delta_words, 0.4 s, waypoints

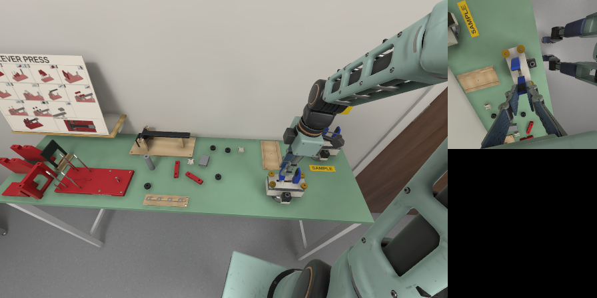R 206 527 358, -9 100 1, -6 0 -100, 19. Base. Camera 712, 0 77 64, 100 0 0

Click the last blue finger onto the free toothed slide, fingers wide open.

R down 3 away 4 tipaway 0 close 9 B500500500
